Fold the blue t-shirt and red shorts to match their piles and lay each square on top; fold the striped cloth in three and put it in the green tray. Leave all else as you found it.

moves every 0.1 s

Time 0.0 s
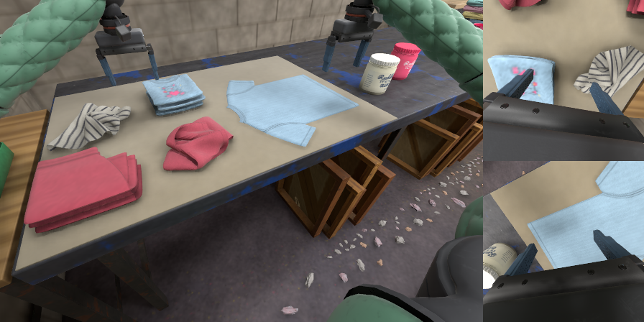C545 R580565422500600500406500466110e658562338 L421569404500600500406500466110e353565311 E480543

R499498499 L499499498
R499497499 L499498499
R499494498e496498504 L500495499e504497504
R500489498e497494504 L500490499e504493503
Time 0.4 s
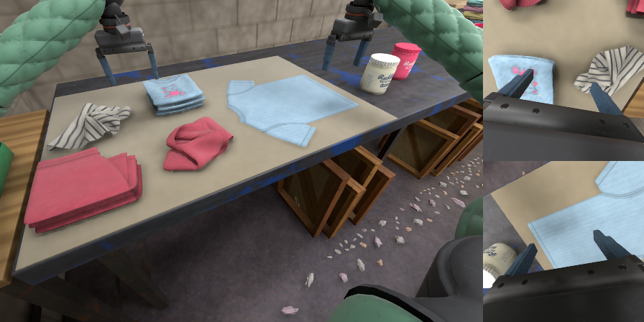C545 R580565422500600500406500466110e658562338 L421568404500600500406500466110e353564311 E480543

R500484498e496489504 L500485498e504488503
R500481499e496485504 L499481498e504485503
R499478499e496482504 L499477498e504481503
R499475498e495481505 L499475499e504479504
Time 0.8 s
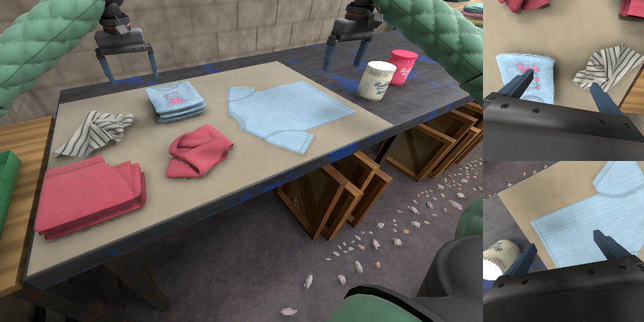C545 R580565422500600500406500466110e658562338 L421568404500600500406500466110e353565311 E480543

R499473498e494482506 L500474499e505479505
R500474499e494483506 L500475499e505480504
R499475499e495481506 L500474498e505479504
R499479499e496482504 L499478498e504481503
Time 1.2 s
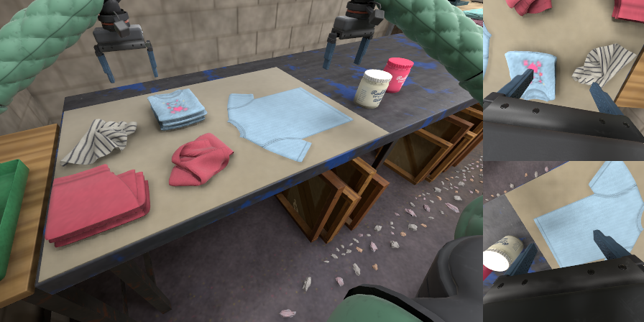C545 R580563421500600500406500466110e658562338 L421566404500600500406500466110e353564311 E480543

R500477498e496482505 L499479498e504482503
R499479498e496484505 L499480499e505481504
R499480498e496484505 L500480499e505482503
R499479499e496482505 L500479499e505482503
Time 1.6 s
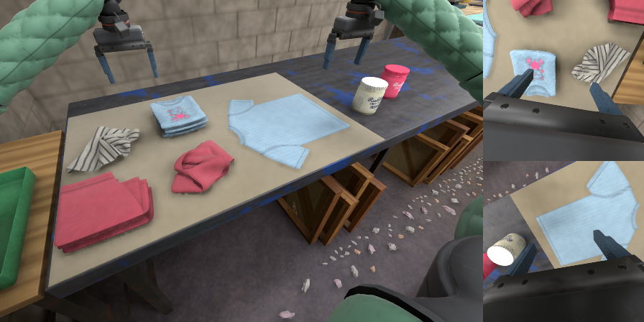C545 R580564421500600500406500466110e658563338 L421567404500600500406500466110e353565311 E480543

R500475499e496479505 L500475498e505478503
R500474498e496479505 L499475498e504478503
R499475498e495482505 L499476498e504480504
R499478499e495484506 L499480498e505483504
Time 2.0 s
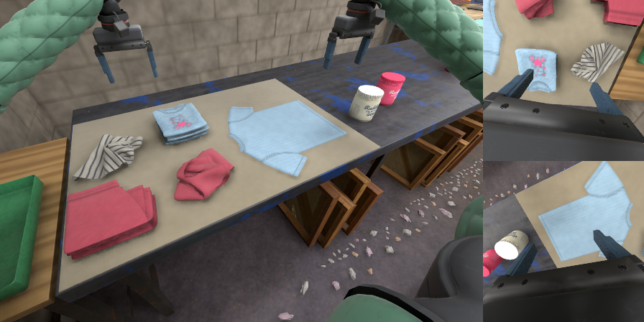C545 R580563421500600500406500466110e658562338 L421566404500600500406500466110e353564311 E480543

R499480499e495484505 L500480499e505482504
R500478499e496481505 L500478499e505479503
R499475498e496479505 L500475498e505477504
R499475498e495481505 L499476498e505480504
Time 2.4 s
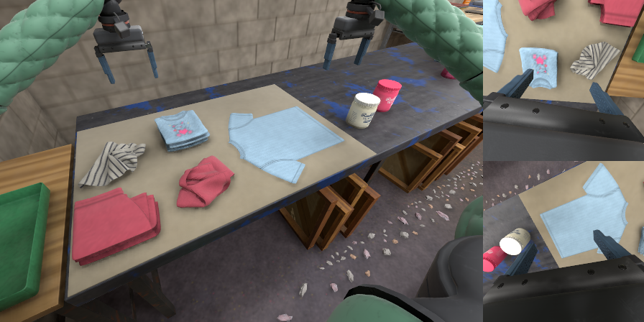C545 R580564421500600500406500466110e658562337 L421567404500600500406500466110e353564310 E480543

R499475498e495481505 L499476498e505480504
R499476498e495480505 L499476499e505479504
R500474498e495479505 L499475499e505477504
R500475498e495479505 L500475498e505477504
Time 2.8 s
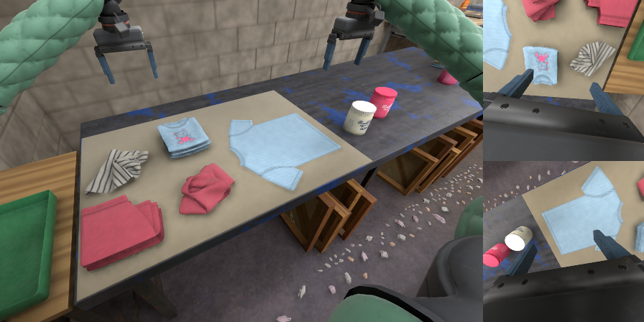C545 R580564421500600500406500466110e658563337 L421567404500600500406500466110e353565310 E480543

R500475499e495479505 L500475498e505478504
R499473498e495478506 L500474498e505477504
R499475498e495480506 L499476498e505478504
R499476498e495481506 L499476498e505479504
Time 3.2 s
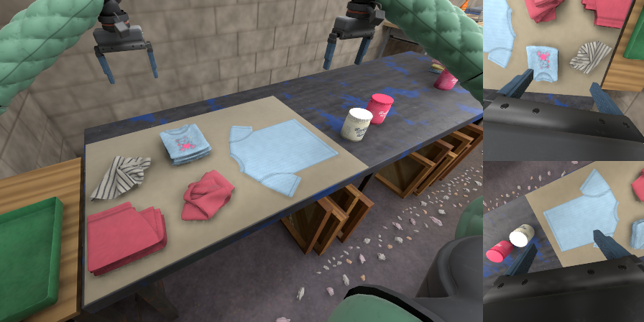C545 R580564421500600500406500466110e658563337 L421567404500600500406500466110e353565310 E480543

R499478499e495483506 L499478498e505480504
R499477499e494483506 L499478499e505481504
R499479498e495482505 L499480498e505481504
R499481498e497480504 L500481498e505480503
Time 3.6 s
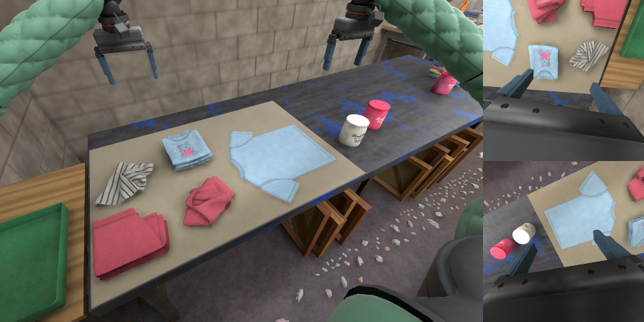C545 R580564421500600500406500466110e658562337 L421567404500600500406500466110e353564310 E480543

R500485498e496485504 L500486498e504486503
R500489498e495494505 L499490498e505493504
Re494500506 L499495499e505497505
hold
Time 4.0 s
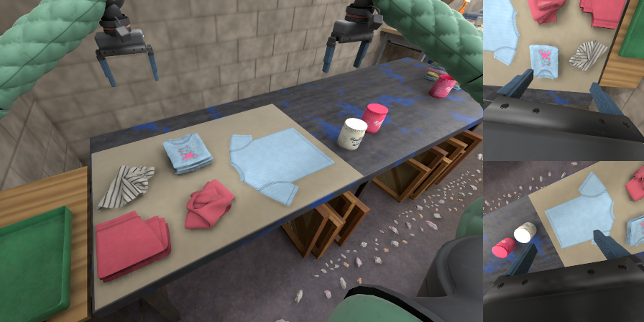C545 R580565421500600500406500466110e659562337 L421569404500600500406500466110e353565310 E480543

hold
hold
hold
hold
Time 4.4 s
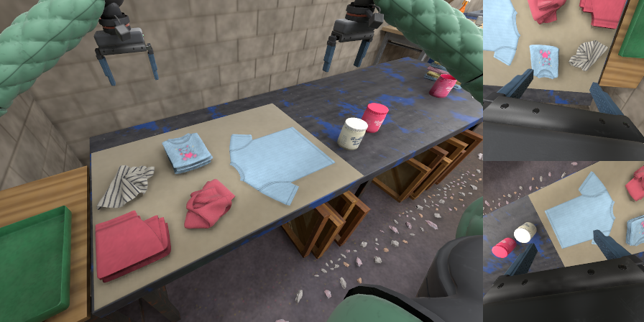C545 R580565421500600500406500466110e659562336 L421568404500600500406500466110e353564310 E480543

R499497498 B500498500
B501494501
B503488503
B504482504
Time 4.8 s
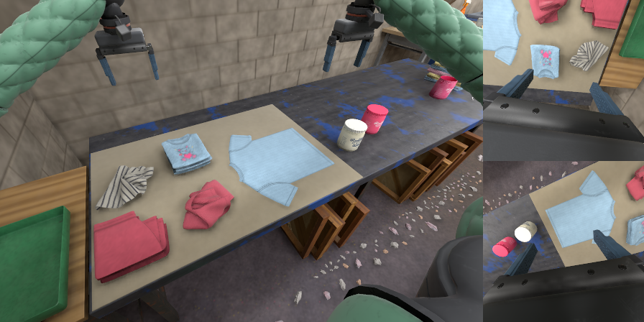C545 R580565421500600500406500466110e659562336 L421568404500600500406500466110e353564311 E480543

B505477505
B506472505
B507467506
B507462507
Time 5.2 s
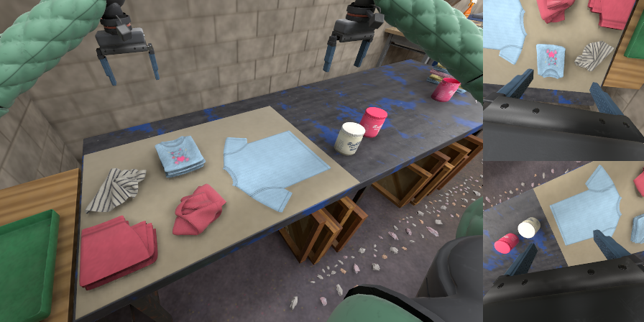C545 R580565421500600500406500466110e658562335 L421568404500600500406500466110e352564310 E480543

B508458509
B509454509
B510452509
B511450510
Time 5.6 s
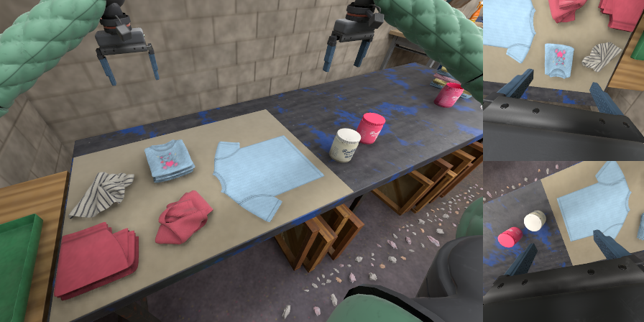C545 R580565421500600500406500466110e657562335 L421568404500600500406500466110e351564310 E480543

B511448510
B511447510
B511445511
B511445511
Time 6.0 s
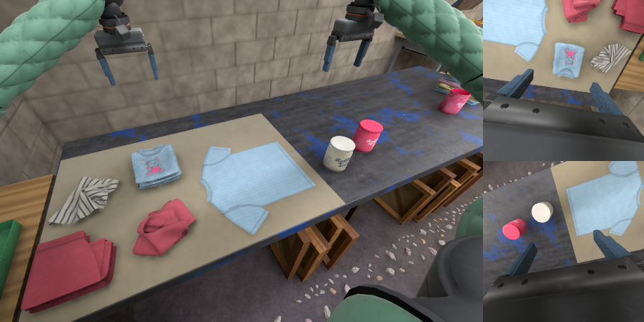C545 R580565421500600500406500466110e657562335 L421568404500600500406500466110e351564309 E480543

B511447510
B512447510
B511450510
B510451510
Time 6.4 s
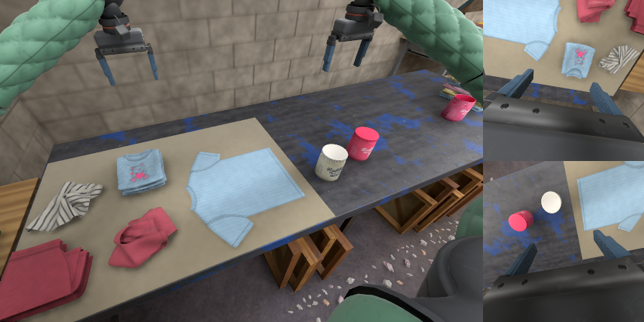C545 R579565421500600500406500466110e657562335 L421568404500600500406500466110e350564309 E480543

B509455509
B509458508
B508462507
B506468506
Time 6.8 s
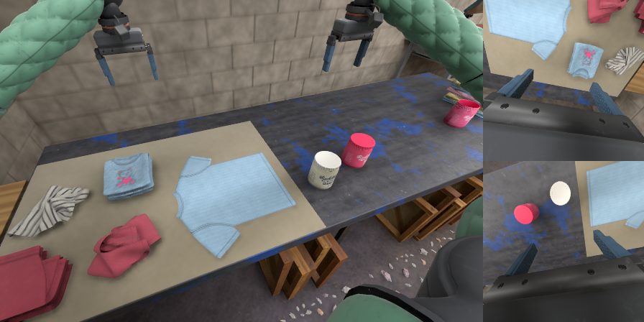C545 R579565421500600500406500466110e657562335 L421568403500600500406500466110e351564309 E480543

B506472506
B505477505
B504482504
B502488502
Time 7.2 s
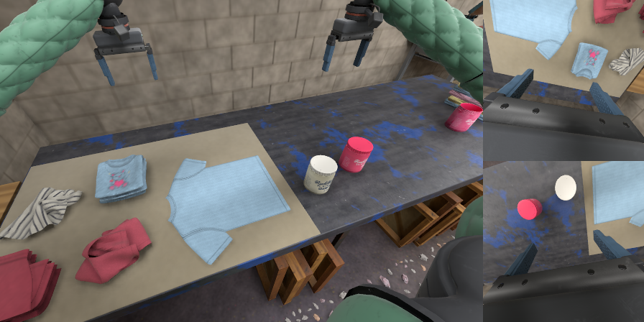C545 R579565421500600500406500466110e657562336 L420568403500600500406500466110e351564309 E480543

B501493501
hold
hold
hold
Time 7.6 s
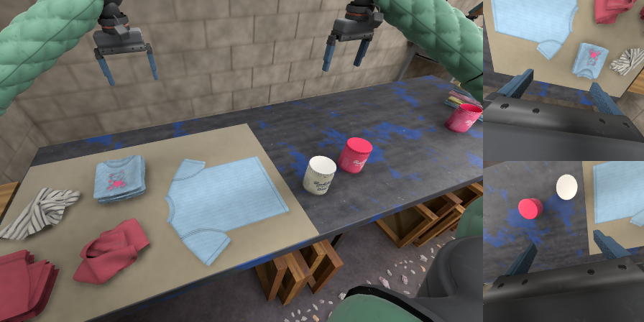C545 R579565421500600500406500466110e658562337 L420568403500600500406500466110e352564309 E480543

hold
hold
hold
hold
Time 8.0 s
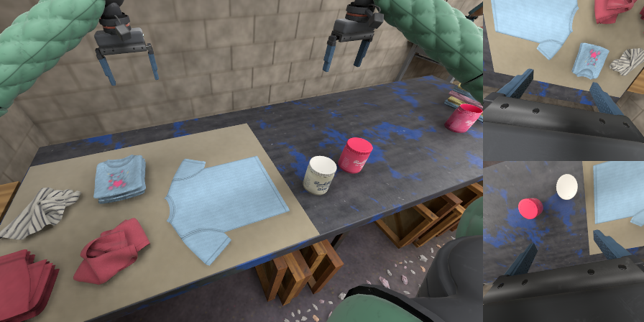C545 R580565421500600500406500466110e659562336 L421568404500600500406500466110e353564310 E480543

hold
hold
R499498498 E503501
E521509
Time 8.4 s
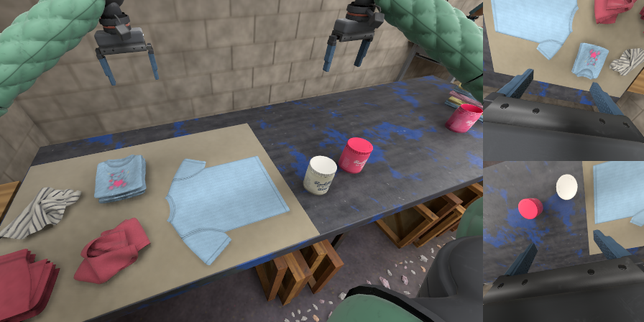C545 R581565421500600500406500466110e659562336 L422568404500600500406500466110e353564311 E480544

E548520
E572530
E577531
E558523
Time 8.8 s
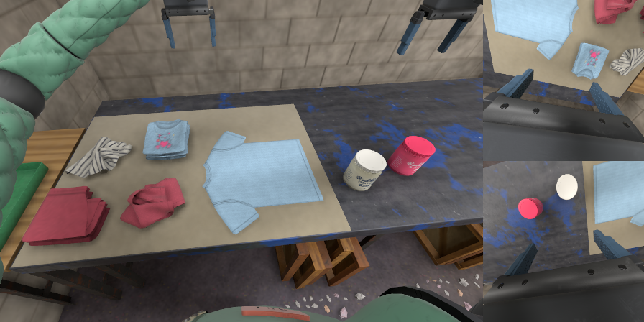C551 R629563394500600500400500492110e682559291 L471566420500600500400500492110e380562348 E495550

hold
hold
hold
hold
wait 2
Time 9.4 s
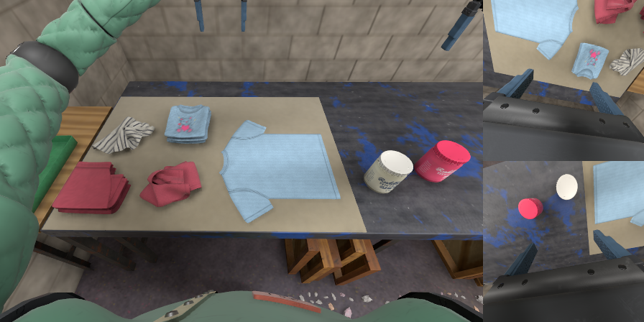C553 R641562384500600500400500500110e686559277 L486565422500600500400500500110e390561357 E500552

R495504496e499499503 L500504492e499495500
R491511493500500500495e501496498 L502511486500500500495e494493498
R489515491e501499497 L502515482e491491497
R487517490500500500491 L503516479500500500491e492491497
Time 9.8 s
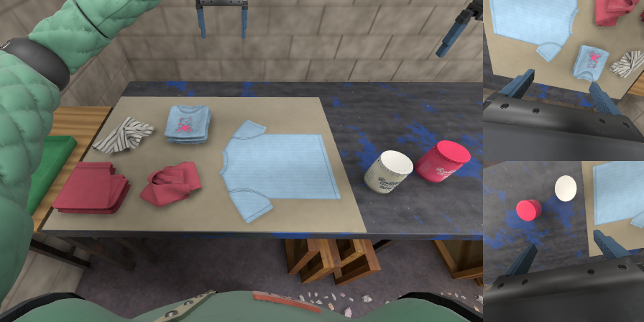C553 R639566382500600500400500500108e688557274 L487570418499600500400499500105e386559355 E500552

R486521490 L503520477e487485495
R485524489500500500495 L505523475500500499495e487481495
R484527488e501508497 L505526473e487481496
R482527487501500500495 L506527470500500499495e491491496
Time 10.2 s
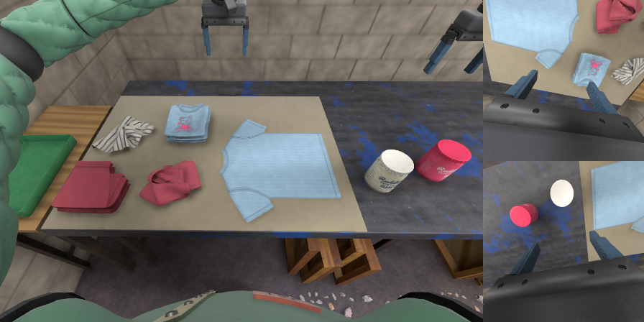C553 R633576378500600499400500500096e689558271 L489579408500600500400500500096e378550352 E500552

R481530485e499500499 L505529467e495506498
R480533484500500500495e500509497 L506532465500500500495e499518500
R479534485 L507534465e501522500
R478536485500500501494 L508535464499500500494e499522499
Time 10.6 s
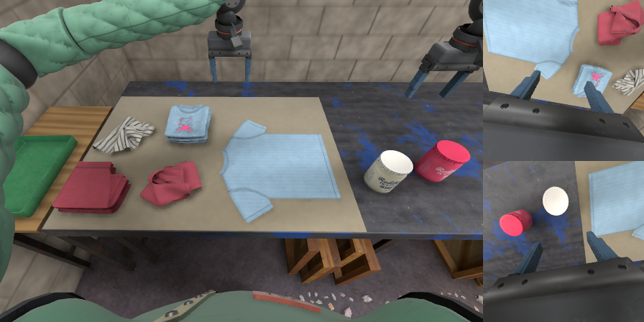C553 R625591373501600500400501500086e690560267 L492593395499600501400499500086e375555351 E500552

R478537484 L507536462e498524498
R476538482500500500494 L507538459500501499494e500524498
R476538482 L508538459
R476539483500500500494 L508538460500500500494
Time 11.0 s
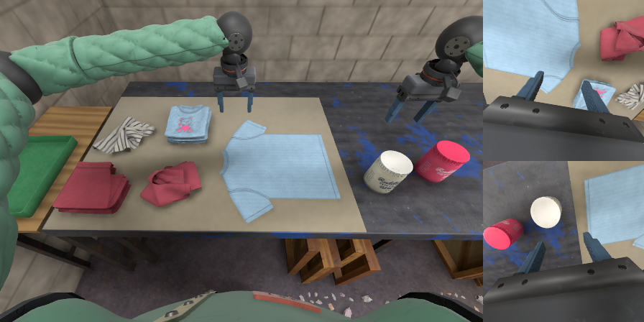C553 R616607366500600500400500500074e690563264 L496609379500600501400500500074e373563349 E500552

R476541482 L509539459
R476540483500500500494 L508539460499500500494
R476539483 L508539459
R476539482500500500495 L508538459500500500495e507526499
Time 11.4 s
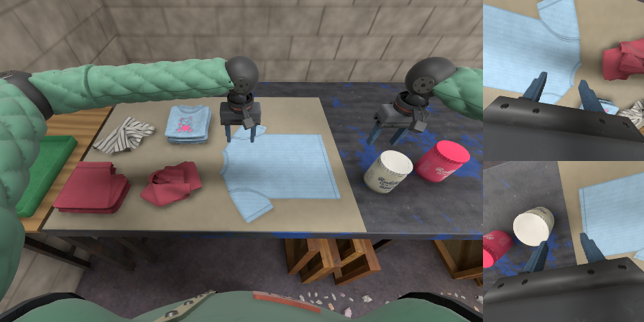C553 R607625359501600500400501500062e690567265 L499626363500600500400500500062e374574349 E500552

R477537483 L507536461e507524499
R478536484501500501494 L507536462500500500494e508524499
R478535484 L507535464e509524499
R480533485500500500496 L507533465500501499496
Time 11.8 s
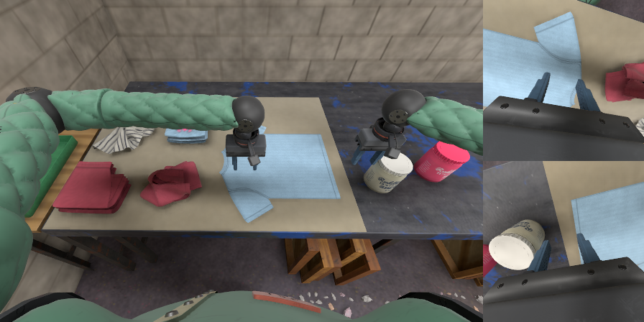C553 R598640353500600500400500500051e689573266 L503641348499600500400499500051e377583348 E500552

R481531486 L506531467
R481530487500500500496 L506529469500500500496
R483527487 L506526472
R484525488500500500497e495513509 L505525473500500500497
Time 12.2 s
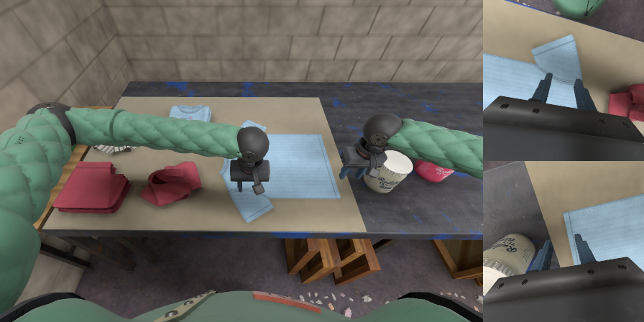C553 R591653348500600500400500500043e687579269 L506654335500600500400500500043e381593347 E500552

R486522489 L504522475
R487520490 L504520478
R489517492 L503517482
R490514493 L502514485
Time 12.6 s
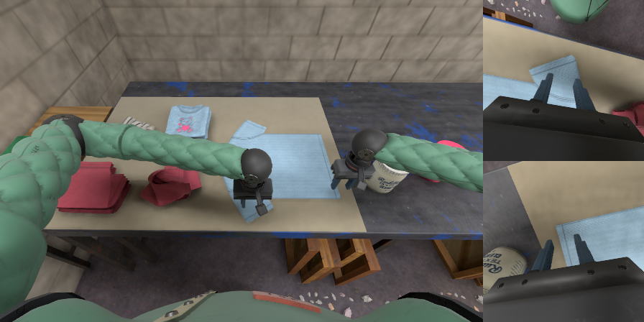C553 R586662345500600500400500500040e685583271 L508662327500600500400500501040e384601345 E500552

R494508496 L501508490
R497502497500501500497 L500502495500500500497e502500501
R499498499500501500497 L500498499500500500497
L499498499500500500497
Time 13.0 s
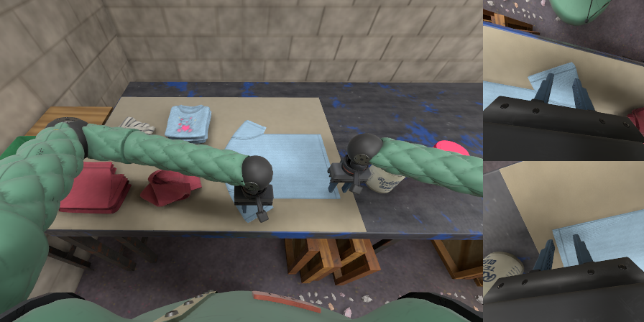C553 R584665343500600500400500501037e685585272 L508665324500600500400500501037e385602345 E500552

L499499499
hold
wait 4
R499498498 L499498498
R499497498
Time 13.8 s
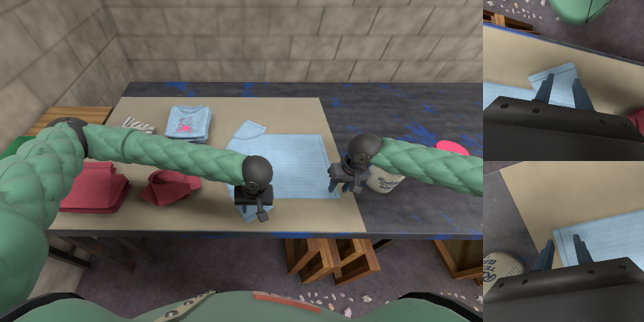C553 R584665343500600500400500501037e685585272 L508665324500600500400500501037e385602345 E500552

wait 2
R499499499
hold
R498502499 L498502499
R498506499 L498506498
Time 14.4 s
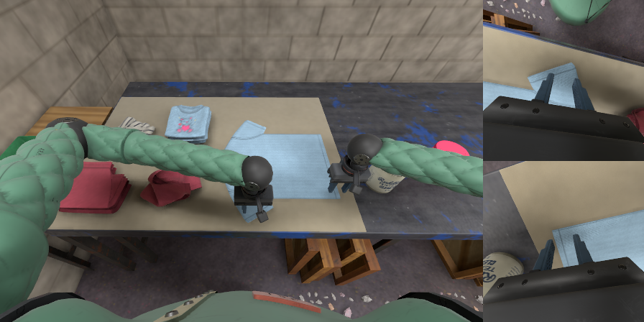C553 R584665343500600500400500501037e684585272 L508666324500600500400500501037e385602345 E500552

R497510498 L498510498
R497512498 L499512498
R497513498 L499514499
R497513498 L499514498
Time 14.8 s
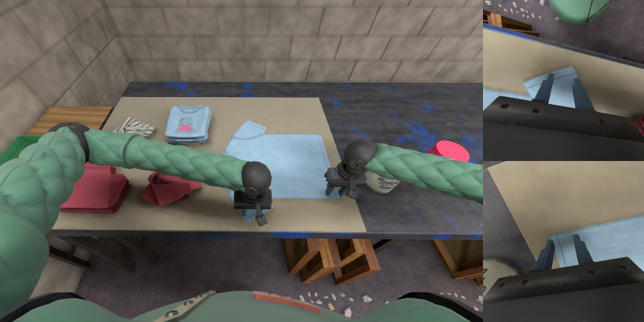C553 R583671343500600499400500501037e684588272 L508671324499600500400499501037e385605344 E500552

R497511499 L498511498
R498508499 L498508499
R498503499 L499504499
R499501499
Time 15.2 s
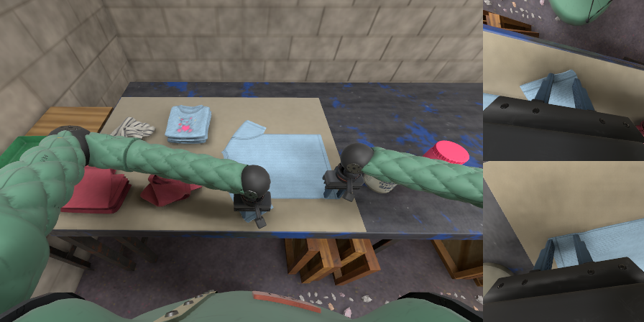C553 R583674343500600500400500501037e683590273 L508674324500600500400500501037e384607343 E500552

R499501499
L499502499500500500500
R499501499500500500494 L499501499500500500494
hold
R498501499500500500490 L499501499500500500490
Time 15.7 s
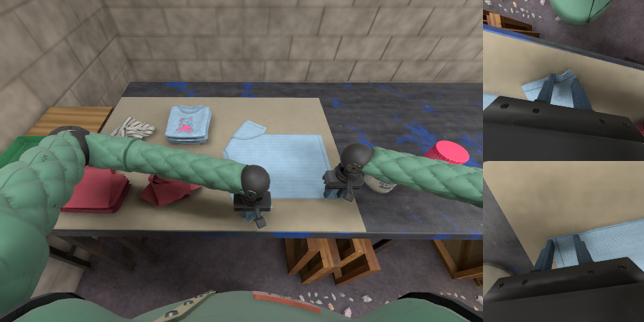C553 R583674343500600500400500501033e683590273 L508674324500600500400500501031e384607343 E500552

R497501499
R497501499500500500494 L498501499500500501494
R497501499
R497501499500500500495 L498501499500500500495
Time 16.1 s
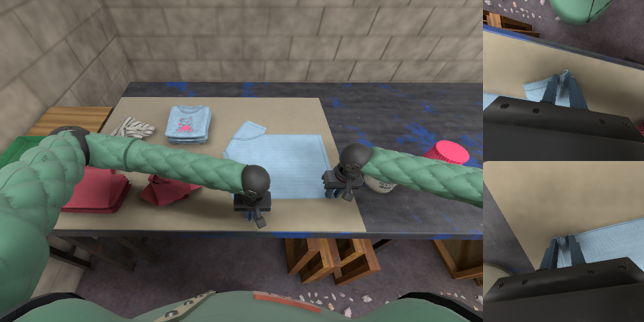C553 R582674343501600500400501501022e683590274 L508674324500600500400500501022e384607343 E500552

L498501499500500500500
R497501499500499500494 L498501499500500500494
R497501499
R497501499500500500494 L498501499500500501494
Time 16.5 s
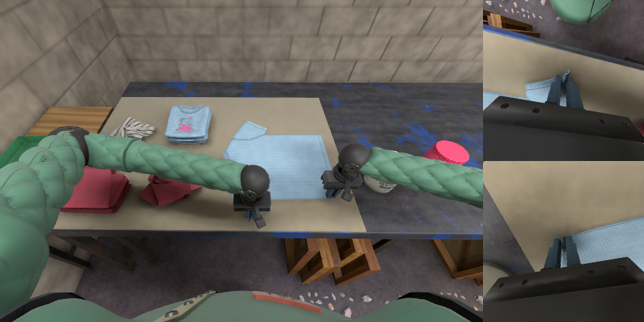C553 R581674343501600500400501500011e682591274 L508674324501600500400501501012e384607343 E500552

R496501499500500500494 L498501499500500501494
R495501499
hold
R497501499500500501500
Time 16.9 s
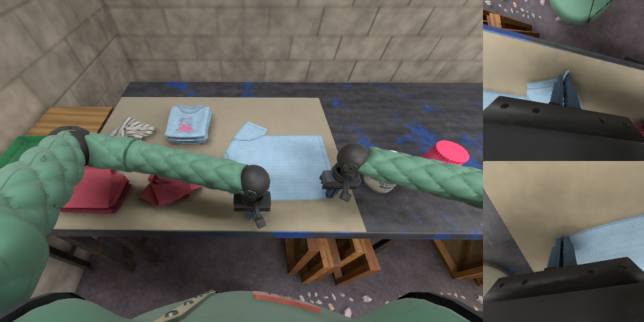C553 R580674343501600500400501501004e682591275 L508674324500600500400500501004e384607343 E500552

hold
hold
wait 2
R498499499499500500500 L499497500499500500500e502496503
R498497500497500500500 L499492502497500500500e501493504
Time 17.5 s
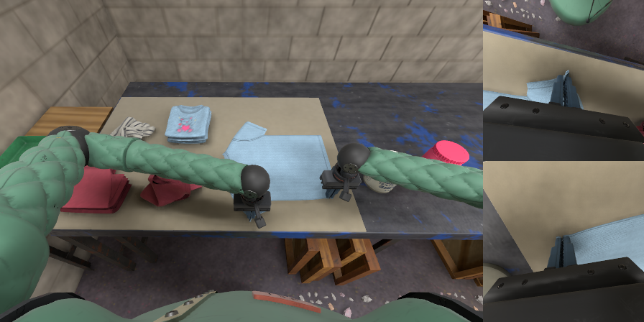C553 R580674343500600500400500501004e682591275 L508673324500600500400500501004e384607343 E500552

R499494501496500500500 L499486504496500500500
R499492501496500500500 L499483505496500500500
R499490502496500500500 L499481506496500500500
R499489503495500500500 L499479508495500501500
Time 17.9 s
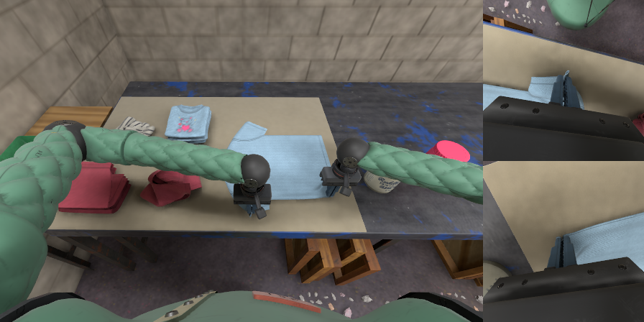C553 R580671344500600494400500501004e681591276 L508667326500600494400500501004e383603344 E500552

R500489504495500500500 L499478512495500501500
R500490506494500500500 L499478515494500500500
R499489507494500500500 L499477518494500500500
R498489508493500500500 L499477521493500500500
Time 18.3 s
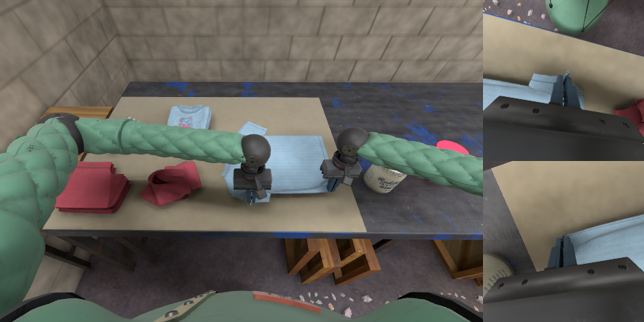C553 R580668346500599487400500501004e680591280 L508660331500599487400500501004e382598346 E500552

R499489510493500500500 L500478525493500500500e501485507
R499489512493500500500 L500479528493500500500
R499490513492500500500e490503520 L500481531493500500500
R499491513492500500500 L499484533492500500500
